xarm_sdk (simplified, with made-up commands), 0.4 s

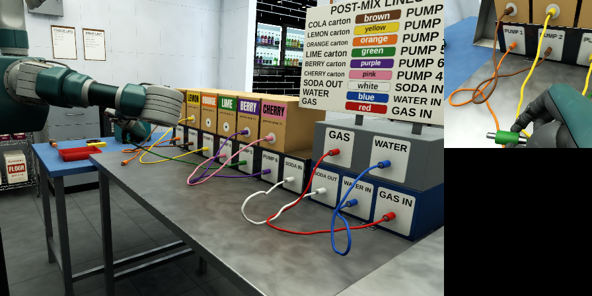R 417 14 922, 0 64 -76, 100 -2 -1, 4, tips 14 33 125, 16 60 126, 6 45 63, -11 43 56, -22 42 51. Base. Camera -219 -1124 1195, 70 68 -23, 70 -71 3
arm.set_servo_cartesian([417.1, 14.5, 922.5, -179.2, -40.1, 88.4])
arm.set_gripper_position(34)
arm.move_thumb(14.1, 33.5, 125.0)
arm.move_index(15.8, 59.7, 126.4)
arm.move_middle(6.1, 44.8, 62.5)
arm.move_ring(-10.5, 43.0, 55.7)
arm.move_little(-22.2, 41.8, 50.6)
base.move(0.0, 0.0, 0.0)

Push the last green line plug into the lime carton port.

arm.set_servo_cartesian([434.0, -12.8, 935.4, -179.5, -39.7, 77.4])
arm.set_gripper_position(0)
arm.move_thumb(15.8, 48.4, 120.5)
arm.move_index(18.1, 44.6, 121.3)
arm.move_middle(6.1, 44.8, 62.4)
arm.move_ring(-10.3, 42.9, 55.7)
arm.move_little(-21.6, 42.1, 50.8)
base.move(0.1, 0.1, 0.0)
